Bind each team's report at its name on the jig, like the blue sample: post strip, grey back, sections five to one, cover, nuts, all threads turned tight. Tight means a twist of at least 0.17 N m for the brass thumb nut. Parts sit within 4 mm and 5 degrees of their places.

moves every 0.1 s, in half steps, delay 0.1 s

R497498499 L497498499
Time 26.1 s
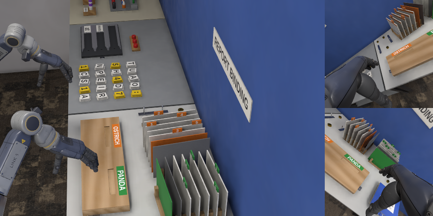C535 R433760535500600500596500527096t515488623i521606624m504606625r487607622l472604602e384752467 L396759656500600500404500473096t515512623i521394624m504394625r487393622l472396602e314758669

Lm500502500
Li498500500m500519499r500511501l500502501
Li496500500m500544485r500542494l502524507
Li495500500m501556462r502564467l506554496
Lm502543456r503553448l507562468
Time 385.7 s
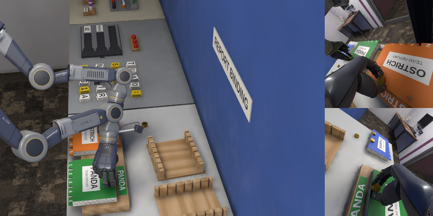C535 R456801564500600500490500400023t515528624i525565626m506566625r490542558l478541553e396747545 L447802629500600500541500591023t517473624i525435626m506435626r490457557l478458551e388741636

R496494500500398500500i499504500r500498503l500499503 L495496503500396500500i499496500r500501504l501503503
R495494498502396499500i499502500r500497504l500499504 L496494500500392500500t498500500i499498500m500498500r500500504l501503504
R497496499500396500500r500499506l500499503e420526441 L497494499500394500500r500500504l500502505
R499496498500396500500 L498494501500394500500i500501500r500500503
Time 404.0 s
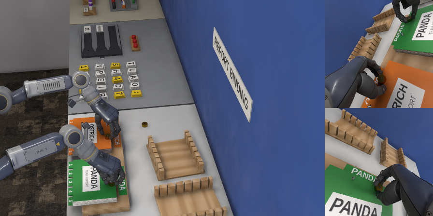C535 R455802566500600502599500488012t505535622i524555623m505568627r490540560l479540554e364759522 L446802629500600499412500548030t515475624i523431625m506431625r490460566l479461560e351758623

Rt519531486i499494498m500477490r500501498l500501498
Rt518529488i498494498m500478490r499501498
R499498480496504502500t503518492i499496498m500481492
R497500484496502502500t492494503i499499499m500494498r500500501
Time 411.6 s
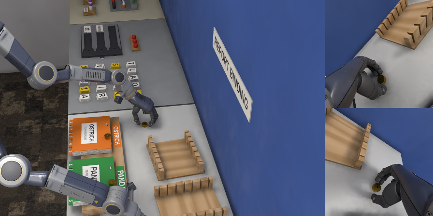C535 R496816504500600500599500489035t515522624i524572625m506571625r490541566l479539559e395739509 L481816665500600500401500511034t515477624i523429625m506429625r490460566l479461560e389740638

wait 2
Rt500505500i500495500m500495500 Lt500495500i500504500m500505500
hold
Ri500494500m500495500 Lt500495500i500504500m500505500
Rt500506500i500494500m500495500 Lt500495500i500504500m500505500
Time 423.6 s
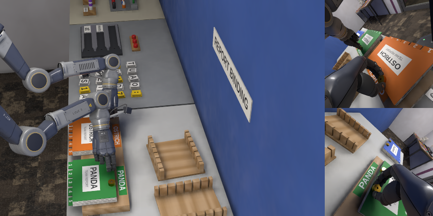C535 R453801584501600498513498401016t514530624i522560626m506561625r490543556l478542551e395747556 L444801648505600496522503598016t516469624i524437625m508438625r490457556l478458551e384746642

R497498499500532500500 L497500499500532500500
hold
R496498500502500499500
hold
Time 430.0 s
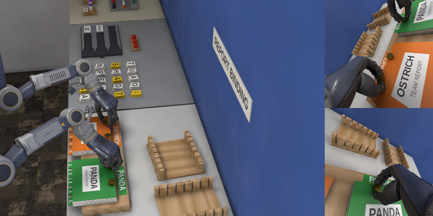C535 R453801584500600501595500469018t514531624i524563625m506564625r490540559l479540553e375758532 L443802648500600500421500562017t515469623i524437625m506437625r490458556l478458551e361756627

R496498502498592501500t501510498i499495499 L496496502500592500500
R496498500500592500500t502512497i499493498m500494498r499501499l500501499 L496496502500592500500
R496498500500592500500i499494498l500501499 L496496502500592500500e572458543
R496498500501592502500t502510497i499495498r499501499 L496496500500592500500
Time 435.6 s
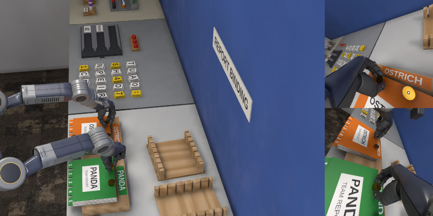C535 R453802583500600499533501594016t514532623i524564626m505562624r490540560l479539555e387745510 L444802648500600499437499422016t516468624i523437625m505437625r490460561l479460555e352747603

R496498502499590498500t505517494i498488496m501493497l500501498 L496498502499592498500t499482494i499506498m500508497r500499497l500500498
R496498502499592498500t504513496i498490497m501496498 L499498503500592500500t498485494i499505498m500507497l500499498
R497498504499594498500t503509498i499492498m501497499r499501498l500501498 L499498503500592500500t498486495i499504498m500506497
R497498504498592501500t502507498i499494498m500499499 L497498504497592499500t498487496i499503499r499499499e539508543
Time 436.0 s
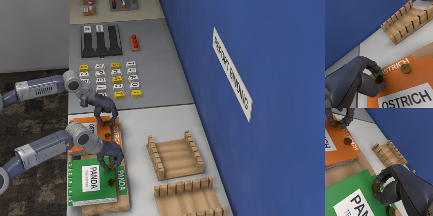C535 R453802583500600500585500552017t515531624i524564626m506562625r491541558l479540552e372756518 L444802648500600500402500480017t516469624i523438624m506437625r491459557l479460552e345757619

R499498503498592501500t502506499m500499500r499501499l500501499 L500498504498592501500t499483495i499505499m500507497l500499499
R498498501497592499500t503505499i499495499m500499500r500502500l500501501e543496539 L502496504500592500500t499476491i499510497m500511495r499498499
R498498501497592499500t503507499r500501501l500500501 L500496504497592499500t500474489i499511496m500512495
R497498504497592499500t503509498i498494498m500497499 L500496504497592499500t499474490i499511496
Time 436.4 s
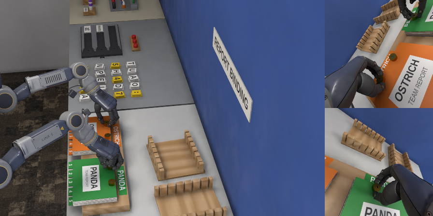C535 R453801583500600500599500486018t514530624i524563626m506563625r490542556l478541551e373758529 L443802648500600501412499547017t516469624i523437625m506437625r490458556l478458551e356758626

R497498504497594499500t503508498i498495498m500498499 L501496502497592499500t499475491e592466533
R496498502498594501500t503506499i499496499m500499500 L501496502498592501500t498477491i498510497
R496498502500592500500t503505499r500500501l501500501 L501496502500592500500t498478492m500511496
R498498501500592500500t503506499e557460572 L499496503500592500500t497480493i498508498m500510496
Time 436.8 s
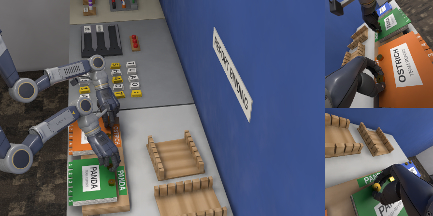C535 R453801584500600500567500425018t515530624i524563626m506563625r490542557l478541552e387754541 L444802648501600500462500593016t516468624i524438624m506437625r490457556l478458551e374752633

R498500501498592501500 L498496501501594502500t497482494m500509497
R499500498498592501500t502504499i499497499m500499499r500500501l500499501 L500498500501594502500t497484495i499507498
R499500498501584502500t502503499i499498499r500499502l500499502 L500498500499586503500t497485495i499506498m500508497
R499498498501552502500t501502499r500499503 L500498500499554503500t496490497i499504499m500506498
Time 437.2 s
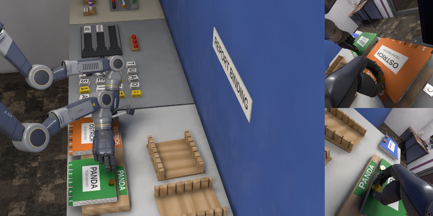C535 R453802584501600499503499400018t515530625i524563626m506563626r490542558l479541553e397745557 L444802649501600500530500595017t515468624i524437625m507437625r490457556l478458551e387743643

R499498498500518500500t501503499l501500502 Lt496491497
Rt501506499i499496499m500497499 Lt496489497i499505499
Rt501510497i499494498m500495498r500501498l500500499 Lt496487496i499507498m499508497
R497498499500500500500t501512497i499493498m500494498l500500498 Lt496486496
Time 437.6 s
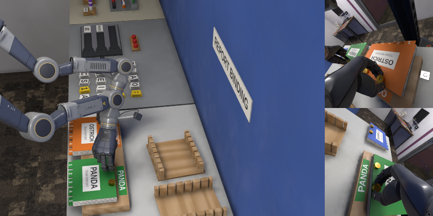C535 R453802584500600499480499402019t515530624i524563626m506564625r490541561l479540555e400741561 L444802648501600499552500585017t515469624i524436625m507436625r490457556l478458551e391739646

Lt496488496i499506498
Rt501505499i499497499m500497499l501500500 L497498499t498494498i499503499m500504498
R498498496500496500500t500499500i499500500m500501500r500499502l500500501 L497498499501498502500t500501500i499500500m501500500
R496498497500490500500t500498500i500502500m500502500 L497498499501492502500t500502500i500498500m501498500
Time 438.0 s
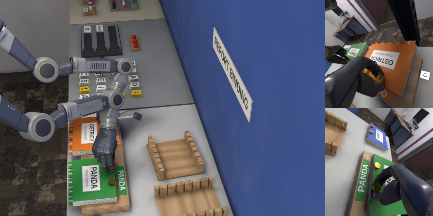C535 R453802584500600499480499402018t516530624i524563625m506564625r490542559l479540554e400741561 L444802648501600499552500585017t515469624i524437625m506436625r490457556l478458551e391739646

R497500499500484500500t500497500i500503500m500503500l500500501 L498498501500482500500t500503500i500497500m500497500
R497498499500460500500t500496500i500504500m500504500 L496498502501458502500t499504500i500496500m500496500
R496498497500424500500m500504500 L495496503501424502500e462536467
R495496498500400500500t500498500i500503500r500500501l500500501 L492496502501400502500i500498500
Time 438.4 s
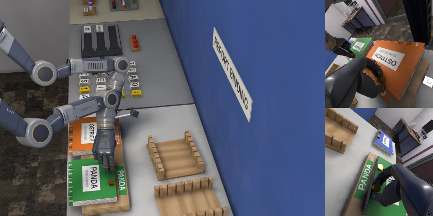C535 R454802584500600499505499400026t516526624i524567626m506567625r490541561l478540555e398744558 L445802649501600500530500595025t515472624i524432625m507432625r490457556l478458551e388742644

R494494501500394500500r500500502l500500502e455540417 L491496500500392500500t500502500i500499500r500501502l500501501
R496494500500392500500 L496494500500392500500r501503503l501503503
R499496498500392500500r500500502 L498494501500392500500r500502506l500501504e422534449
R500498500500392500500r500500502l500500502 L500496500500392500500i499500500m499500500r500501504l500501503
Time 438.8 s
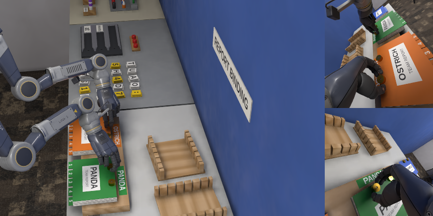C535 R453801584500600500575500434029t515525624i524569626m506569625r490541563l478540557e387753541 L444801649500600500452500587028t515474624i524431625m507431626r490459558l478460552e373752633

R501498497500392500500r500500502e429522441 L499498498500392500500r500500503l500501506
R501498497500396500500r500500502 L499498498498396501500r500499504
R500498496500402500500 L499498498500402500500e424512481
R498500496500404500500r500499501l501499501e490490452 L500500496500404500500r500500502
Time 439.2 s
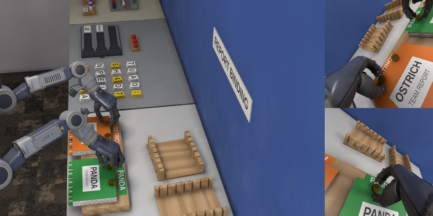C535 R453800584500600499600500508029t515525624i524569626m506569625r490541565l478540558e372759528 L444801649500600500404500526029t515475624i523431625m506431626r490459563l478461559e353758626

R501500497500404500500 L500500496500404500500r500500502
R502502495500402500500 L499500494500404500500r500501501e495472427
R503500496501404502500 L499500494500404500500
R503498496501406502500 L499500494501404502500
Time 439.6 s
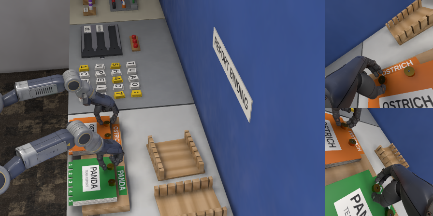C535 R453801584501600499569500572029t515525624i524569626m506569625r490540566l479539559e375754516 L444801649501600499410500456029t515475624i523431625m506431626r490460566l478461559e345756616

R502498499499404503500 L500500496499404503500
R501496502499400503500 L499498498499400503500
R500494504501396502500 L500498500501396502500
R500494504501392502500 L501496502501392502500
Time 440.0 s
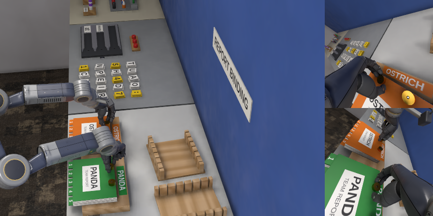C535 R453801583500600498503502600029t515525624i524569626m506569625r490540566l479539559e393741511 L444801648500600499463499407029t515475624i523431625m506431626r490460566l478461559e356744601

R499498503501392502500 L501498502500390500500
R498504501501392502500 L499504503500392500500
R498504501502420499500 L499504503501420502500
R497500504502464499500 L499498503500464500500
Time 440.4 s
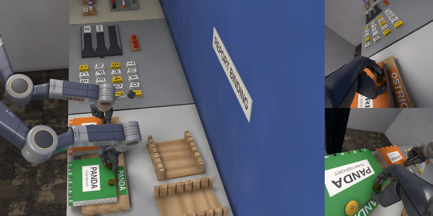C535 R454802583500600499431501572029t515525624i524569626m506569625r490540566l479539559e411730528 L444802648500600500540499409029t515475624i523431625m506431625r490460566l478461559e377733603

L495498498
L494498496500500500500
hold
hold
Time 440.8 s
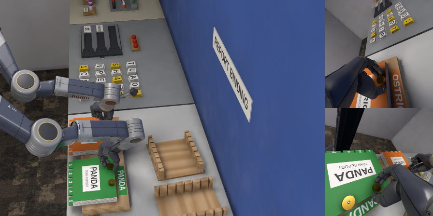C535 R453802584500600500425500566029t515525624i524569625m506569625r490540566l479539559e413728533 L444802648500600500548500412029t515475624i523431625m506431625r490460566l478461559e382731606

Ri500499500m500499500 Lm500501500
Rt500505500i500495500m500495500 L499500503499502498500t500496500i500504500m500505500
R496496502500504500500 L496500502499504498500e500496496
Ri500495500m500495500 L496498500500506500500i500504500m500505500
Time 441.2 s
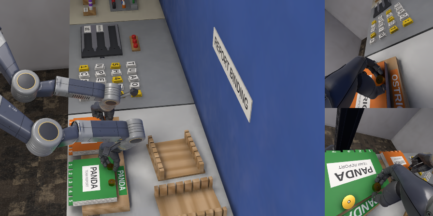C535 R454802584500600500425500567024t516527624i524566626m506567625r490540566l479539559e413728533 L444802648500600500547500412025t515473624i523433625m506434625r490460566l478461559e382731606

R497498499500510500500t500502499i500498499m500498499 L497498499500512500500t500497500i500504500
R497498499499542498500t501513496i499493498m500494497r500501498l500500498e483516455 L498500501499540498500t501487496i499506498m500507497r500500499l501499499
R497498499499574498500t502523492i498488496m499489495r500500497 L498498501499572498500t502477492i499510497m500511495r500500497l501499497
R496496500500588500500t503529488i497484494m499486494l501500497 L497498499502590499500t502476491i499510496m500511495
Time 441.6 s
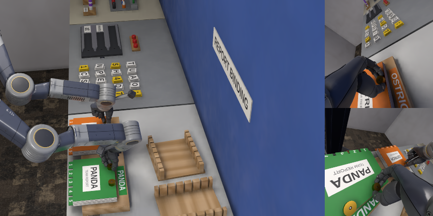C535 R454802584501600499442501582018t515531623i524564625m506564625r490540565l479539558e411730528 L444802648500600499527499404018t515470624i523437625m506437625r490460565l479461559e378733603

R496496500500592500500t504531486i497483493m499485493r500500497e432544433 L496496502502592499500t502475491i499511497m500513495r500500497e416544487
R496496502500592500500t504529487i498484494r500500497l501501497 L497496504499592498500t502477492r500500497l500500498
R497496504501592497500t504527488m500487494r500500497 L497498504500592500500t502476491l500500498
R497496504501592497500t504525490i498486495r500500497l500500498 L499498503502592499500t502478492i498509497m499512495r500500497l500499498
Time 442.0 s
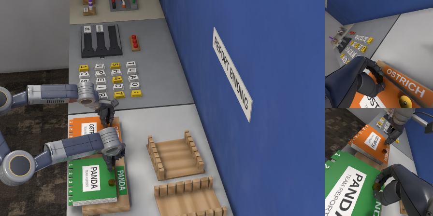C535 R454802583500600499507501600016t515533623i524563625m506563624r490540561l479540555e396740512 L444802648500600499459499409016t516469624i524438625m506437625r490460561l479460555e359743600

R497496504500592500500t504522492i497488496m500489496r500500497l500500498 L499498503502592499500t501482494i498507497m499509496r500499497l501499498
R497496504500592500500t503519493i497489496m499491496l500500498 L496498502501592497500t501483495i498506498l500499498
R496496502500592500500t503516494i498490497m499492497r500501498l500501498 L496498502499592498500t500485495m500508497r500499498l500499498
R498496501500592500500t502515495i499491497m500494497 L497498504500592500500t500486495i499505498m501507497r500499498l500499498
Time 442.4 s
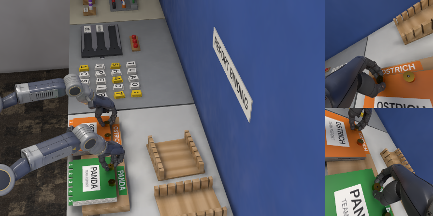C535 R453802583500600499569501572016t515532624i523564625m506563625r491540558l479540553e380750511 L444802648500600500410500456017t516469624i523437625m505437625r490459558l479459553e347753609

R498498501499592498500t502513496i499492498r499501498l500501499e457536563 L497498504500592500500t499487496m501506498
R499498503499592498500t502515495r499501499l500501499 L499498503498592501500i500505499
R499498503497592499500t503517494i498491497m500493497 L499498503498592501500t499483494i499507498m500508496r499499499e566494521
R498498501497592499500t503521493i498489497m499491497r500502499 L500498504499592498500t499481494i499508498m499509496
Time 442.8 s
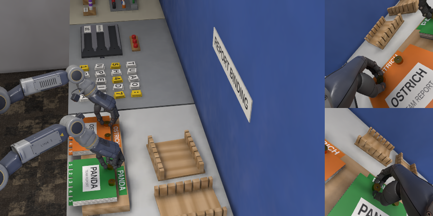C535 R453802584500600500599500512017t515531624i524563625m506563624r490541557l478541551e370758524 L444802648500600500403499523017t517470624i524437625m506437626r490458557l479458551e348759625

R498498501497592499500t503522492i498488496m499490496e563486543 L500498504499592498500i499509497m499510496r499499499
R499498503498594501500t503523492 L500498504497592499500t498481494
R499496503498594501500t503521493m500490496 L500498504498592501500t498482494
R496496502499592498500 L500498504500592500500e588462539
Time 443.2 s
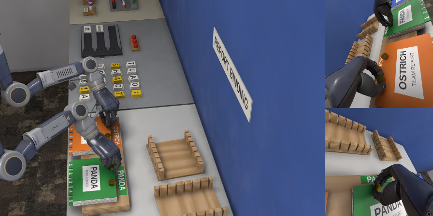C535 R453802584500600500584500445016t515531624i524563625m506562625r490543556l478541551e381756534 L444802648501600500440501580016t517469624i524437625m506438625r490458556l478458551e365755629

R496498502500592500500t503519494i498489497m500491497 L499498503500592500500t497484495i498508498m500508497
R498498501498592501500t503517494i498490497m500492497 L499498503500592500500
R498498501498592501500t503516495i498491497m500493497 L499498503501594502500t497485495i498507498
R500498500500592500500t503514496i499492498m500494498 L499498503501594502500t496488496i499506498m500506497
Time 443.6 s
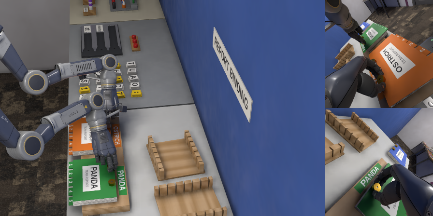C535 R453802584501600499530499404017t515531624i524563625m506563625r490543556l478541551e393750549 L444802648502600500505500600017t517469624i524437625m506438626r490458556l478458551e380748638

R499498498501586502500t503512497i499493498m500495498 L501498502501586502500t496488497m500506498
R499498498501552502500 L501498502501554502500
R499498498500518500500t502511497 Lt497486496i499508498m500508497
Rt502509497i499494498m500495498 L498498501
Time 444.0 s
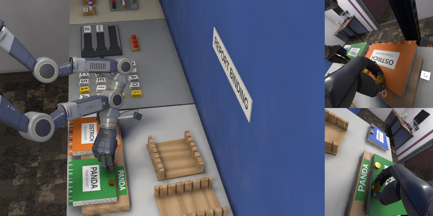C535 R453802584500600499481499402017t515531624i524563626m506563625r490543556l478541551e400741562 L444802648501600499552500585017t516468624i524436625m506437626r490458556l478458551e391739646

Rm500496498 Lt496488496i499507498m500507497
Rt502508498 Lt496490497i499506499
Rt502511497i498493498m500495498 Lt496491497i499505499m500506498
Rt503516495i498491497m500493497 Lt496492498
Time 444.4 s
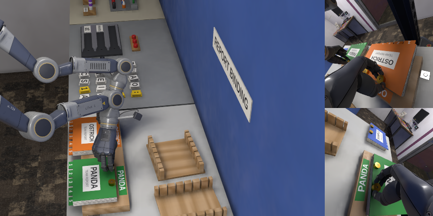C535 R453802584500600499480499402018t515531624i524563625m506563625r490543556l478541551e400741562 L444802648501600499552500585017t516469624i524437625m506437626r490458556l478458551e391739646

R500496496t503518495i498490497m500492497 Lt496493498i499504499m500505498
Rt503518494i498489497m500491497 Lt496494498
Li499503499m500504498
Rt503517495i498490497m500493497 Lt497495498r500500501
Rt503515495i499492497m500494497 Lt497494498l500500501
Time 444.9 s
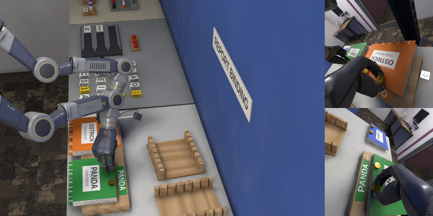C535 R453802584500600499480499402017t515531624i523563626m507562625r490543556l478541551e400741562 L444802648501600499552500585018t515469624i524437625m506436626r490458556l478458551e391739646

Rt501507498i499496499m500497499 Lt499497499i499502499m500503499
R499498498500498500500t500501500i501500500m500500501 L498498501501496502500t500500501i500501500m500500501r500500499l500500499
R499498498500492500500t500499500i500502500m500501500 L498498501501490502500t500502500i500499500m500499500l500500499
R497498499500484500500t500498500i500503500m500503500e499506485 L498498501503484501500t500503500i500497500m500497500
R497498499500460500500t500497500i499504500m500504499 L496500502501460502500t500504500i500496500m500496500
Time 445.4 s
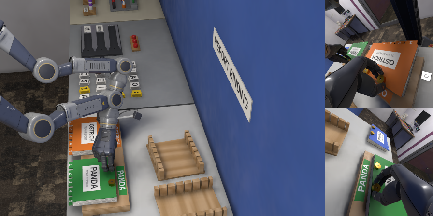C535 R453801584500600499485499401020t515529624i524564626m507564626r490543556l478541551e400741561 L444802648501600499548500588020t515471624i525435626m506435626r490458556l478458551e391739646

R496498497500424500500t500496500i500504500m500504500 L495498503500424500500i500496500m500496500e461536470
R493496499500400500500t500497500i500503500m500503500 L493496504500400500500m500497500
R493496499501392502500r500498504l501498503 L492496502499392503500m500498500
R496494500501392502500r500499504l500498505 L496494500499392503500t500501500r500501502l501500501e428540448
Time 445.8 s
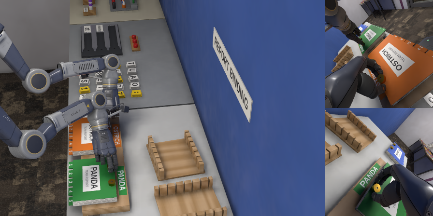C535 R453801584500600499543499410028t515525624i524569626m507568625r490543556l478541551e394749550 L444802649501600500491500600028t515474624i525431625m506431626r490458556l478458551e382747639

R500494500500392500500r500498507l500499504e438532419 L497494499500392500500i499500500r500503503l501502505
R502496499500392500500l500500502 L499496498500392500500r500501506l501501503
R499498498500392500500r500499505l500500502e427522438 L499498498500392500500l501502506e405528464
R498500496500394500500r500500502 L499498498500396500500m500500499r500500503
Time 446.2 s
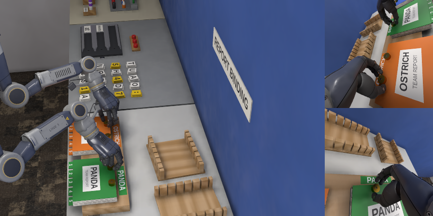C535 R453800584499600499595500469029t515525624i524569626m507569625r490540563l478540556e380756533 L444801649500600500421500561029t515475624i524431625m507431626r490460560l478460554e363756629

R500500496500400500500r500500502e460502455 L499498498500400500500r500500502l500501504
R501500497500406500500l501500502 L498500496500404500500r500500502
R501500497502408499500r500500501e525472437 L500500496499406498500r500500502e467490456
R502500495501406502500 L500500496499406498500r500500502
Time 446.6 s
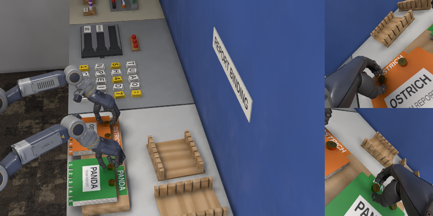C535 R453800584500600499591500542029t515525624i524569626m507569625r490540565l479539558e371757522 L444801649500600500400500491029t515475624i524431625m506431625r490460563l478461559e346759624

R502500495499406503500l500500501 L499500494498406501500r500500502l501500501
R501498497501406502500 L499500494499406503500
R502498499501406502500 L499500494499406503500
R501496502501404502500 L499498498499404503500
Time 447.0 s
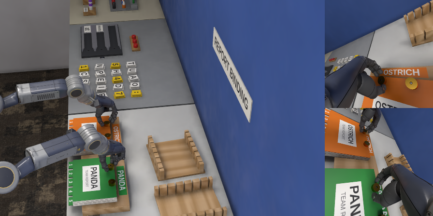C535 R453801583501600498541501591029t515525624i524569626m507569625r490540566l479539559e384746509 L444801648501600499430500429029t515475624i524431625m506431625r490460566l479461560e348751607

R500494504501400502500 L501498502499400503500
R500494504501394502500 L501496502500394500500
R499498503501392502500 L501498502500392500500
R498504501500392500500 L498504501500392500500
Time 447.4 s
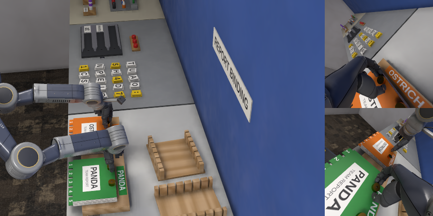C535 R454800583500600499466501594029t515525624i524569626m507569625r490540566l479539559e402736516 L444801648501600499499499400029t515475624i524431625m506431625r490460566l479461560e365739600

R498506501502412499500 L498504501501412502500
R497500504502456499500 L499500503500454500500
R496498500500488500500
hold
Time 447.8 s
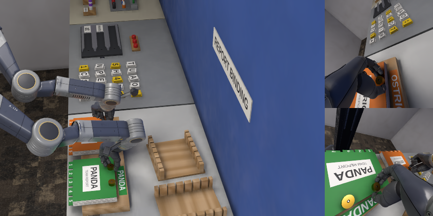C535 R454802584500600500425500566029t515525624i524569626m507569625r490540566l479539559e414728532 L445802649501600500548500412029t515475624i524432625m506431625r490460566l479461560e382731606

hold
hold
hold
R497500504
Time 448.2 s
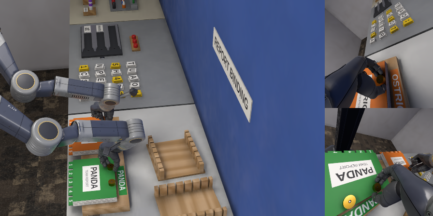C535 R454802583500600500425500566029t515525624i524569626m507569625r490540566l479539559e414728533 L444802648501600500548499412029t515475624i524431625m506431625r490460566l479461560e382731606

R495500504 L496498502500500500500
hold
hold
hold
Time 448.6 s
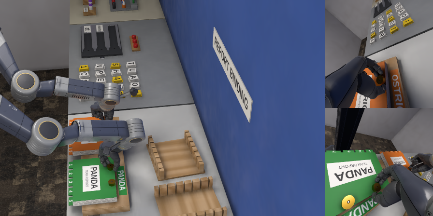C535 R454802584500600500425500566029t515525624i524569626m507569625r490540566l479539559e414728533 L444802648501600500548499412029t515475624i524431625m506431625r490460566l479461560e382731606

R497498499500502500500t500503500i500495500m500496500 L496500500500502500500t500497500i500503500m500503500
R496498497500504500500t500505500i500494500m500495500 L495500498500504500500t500495500i500505500m500504500
R495498498500506500500i500494500m500495500 L496498500500504500500i500505500m500504500e503494496
R496498500499510498500t500502500i500498500m500499500 L496498502500510500500t500496500i500505500m500504500
R498498501499540498500t501507498i499495498m500496498r500500499e483514455 L498498501500540500500t500493498i500504499m500503499l500500499
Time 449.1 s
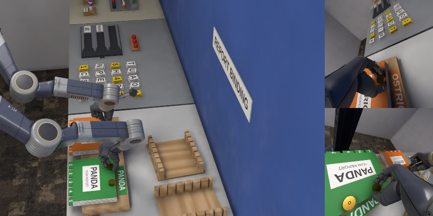C535 R454802583500600500427500568021t515529624i524564626m507565626r490540566l479539559e413728532 L444802648500600500546500411022t515471624i524435626m506434625r490460566l479461560e381731605

R497498499499574498500t502517494i499491496m499492496r500500497l500500498 L498498501500574500500t502479493i499510497m499509497r500500498l500500498
R496496500500590500500t502523492i498487496m499488495l501500497 L496498500500590500500t502475491i498511496m499510496r500500497l501500497
R496496500502592499500t503524491i498486496m499488495r500500497 L496498500500592500500t501485495i499506498m500506498e414542488
R496496502502592499500t504526489i497485495m500486494r500500497l501501498 L496498502500592500500t500484495i498509497m500508497r500500497l501500497
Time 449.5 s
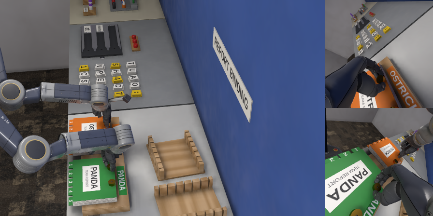C535 R453802583500600499465501594017t515532623i524563625m506564625r490540564l479539557e404735518 L444802648500600499501499400017t517468624i524437625m506436625r490460564l479461558e368738600

R496496502500592500500t504525490l500500498e431534458 L497498504499592498500t500482494i498510497m500509497r500500497
R499496503500592500500t503522492i498487495m500488495r500500497l500500498 L497498504499592498500t499486495i499508497m500508497l500500498
R499496503499592498500t503519493i498488496m499489496l500500498 L496498502502590499500t499485495i499508498r500500497l500500498
R498496501499592498500t502516494i498490497m499492497r500501497l500501498 L496498502502590499500t499484495l500500498
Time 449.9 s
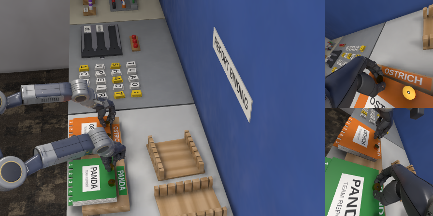C535 R453802583500600499533501594016t515532624i524563625m507564625r490540561l479540555e389743509 L444802648500600499437499423017t517468624i523437625m506436625r490460561l479461555e352747603

R497496499502592499500t502513495i498492497m499493497l500501498 L496498502500592500500t499482494i499509498m500509497r500499497l500499498
R497496499502592499500t502511497i498493498m500494498r500501498l500501498 L497498504499592498500t499481493l500499498
R498498501499592498500t502510497r500501498l500501498 L497498504497592499500t499482494i499508497m500508497
R498498501497592499500t502514496i498491497m500493497 L497498504498592501500t499484495i498506498m500506497r500499499l500499499e540510545
